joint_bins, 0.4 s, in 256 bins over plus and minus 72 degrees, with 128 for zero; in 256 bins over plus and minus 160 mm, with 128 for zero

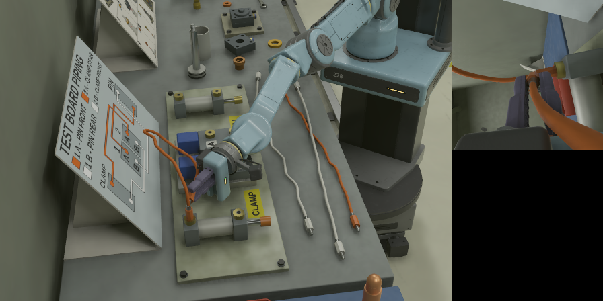R joints 5 83 38 21 27 -16 34, 982 -11 103, 100 -8 -5, -5 0 -100, 12. Torso joints 457. Base. Camera 1678 540 909, -64 -44 -63, -53 85 -5

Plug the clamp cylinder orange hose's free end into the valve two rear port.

133 115 123 146 126 137 132 0 128 128 128 128
